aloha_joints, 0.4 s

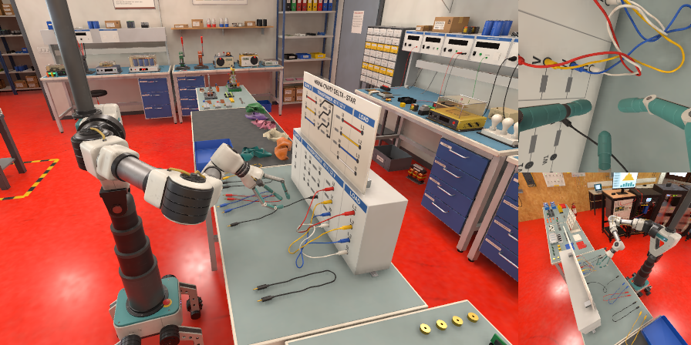R joints 89 57 -113 132 25 -74 -68, 612 -201 987, 71 -6 -71, -66 31 -69, 35, tips 0 -23 199, 21 12 199, -21 12 199. Torso joints 393. Base. Camera 270 -1081 1619, 24 85 -48, 96 -28 -1
[1.556, 0.988, -1.972, 2.309, 0.431, -1.289, -1.178, 0.20, 0.000, -0.023, 0.199, 0.021, 0.012, 0.199, -0.021, 0.012, 0.199, 0.393, 0.000, 0.000, 0.000]

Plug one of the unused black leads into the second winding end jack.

[1.689, 1.101, -1.798, 2.192, 1.230, -1.347, -0.944, 0.20, 0.000, -0.023, 0.199, 0.021, 0.012, 0.199, -0.021, 0.012, 0.199, 0.393, 0.000, 0.000, 0.000]
